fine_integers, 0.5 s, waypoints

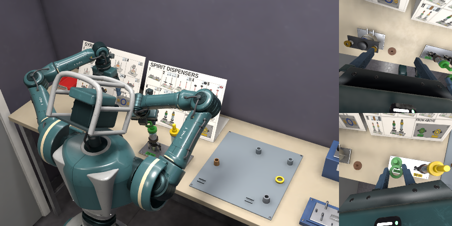R 396 62 1083, 47 19 -86, 38 -93 0, 35. L 467 333 1121, 0 0 -100, 0 -100 0, 110. Base. Camera -631 -781 2175, 64 45 -62, 53 -85 -7
39589,6191,108347,-28887,-5661,-7792,3512,46712,33339,112122,31414,24,14,11000,0,0,0

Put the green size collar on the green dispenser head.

42340,6992,107953,-28883,-5584,-7487,3124,46690,33327,112140,31414,26,13,11000,-1,-1,0
